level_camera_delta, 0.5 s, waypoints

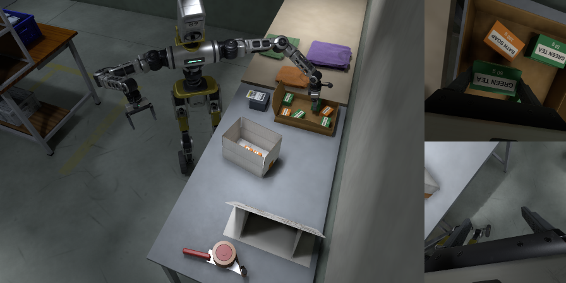R -401 1104 1039, 17 94 -29, -86 0 -51, 110. L 619 1345 1389, 23 97 -9, -36 0 -93, 87. Base. Camera 1411, -3 77 63, 100 4 0

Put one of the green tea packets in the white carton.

R499500500 L431353424500508500491 B500500500
